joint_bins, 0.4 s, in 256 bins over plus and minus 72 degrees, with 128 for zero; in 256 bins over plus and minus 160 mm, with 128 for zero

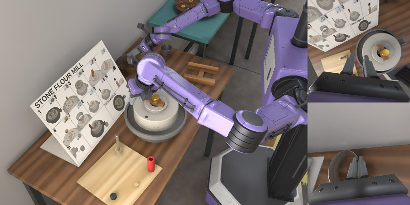R joints 89 38 70 75 43 36 66, 745 -213 41, 76 12 -64, -5 -97 -24, 5. L joints 124 54 65 94 84 84 -42, 587 254 225, 31 -20 -93, -78 -61 -13, 28. Torso joints 623. Camera 358 1040 1065, 14 -67 -72, -98 -21 0

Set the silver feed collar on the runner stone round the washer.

128 128 128 128 128 128 128 0 123 139 129 131 123 109 153 76 128
